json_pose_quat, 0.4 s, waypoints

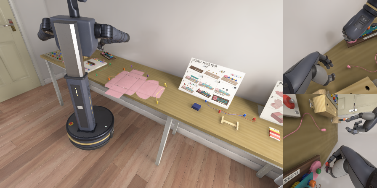R 644 -11 75, 68 -17 -71, 21 98 -2, 3, tips 15 33 125, 16 59 126, 7 44 70, -10 41 62, -22 40 56. L 604 188 133, 0 0 -100, -88 48 0, 21, tips 15 -29 124, 23 -64 125, 6 -65 126, -10 -40 66, -22 -39 59. Base. Camera -1143 -526 723, 81 -2 -59, 3 -100 8
{"right": {"position": [0.644, -0.011, 0.075], "rotation": [0.378, 0.096, 0.920, -0.051], "gripper": 0.003, "thumb": [0.015, 0.033, 0.125], "index": [0.016, 0.059, 0.126], "middle": [0.007, 0.044, 0.070], "ring": [-0.010, 0.041, 0.062], "little": [-0.022, 0.040, 0.056]}, "left": {"position": [0.604, 0.188, 0.133], "rotation": [0.002, -0.509, 0.861, 0.001], "gripper": 0.021, "thumb": [0.015, -0.029, 0.124], "index": [0.023, -0.064, 0.125], "middle": [0.006, -0.065, 0.126], "ring": [-0.010, -0.040, 0.066], "little": [-0.022, -0.039, 0.059]}, "base": [0.000, 0.000, 0.000]}

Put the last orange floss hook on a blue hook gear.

{"right": {"position": [0.616, -0.025, 0.110], "rotation": [0.275, 0.224, 0.932, -0.073], "gripper": 0.000, "thumb": [0.016, 0.039, 0.123], "index": [0.016, 0.053, 0.124], "middle": [0.007, 0.044, 0.069], "ring": [-0.010, 0.041, 0.061], "little": [-0.021, 0.040, 0.056]}, "left": {"gripper": 0.022, "thumb": [0.016, -0.029, 0.124], "index": [0.024, -0.064, 0.125], "little": [-0.021, -0.039, 0.059]}}
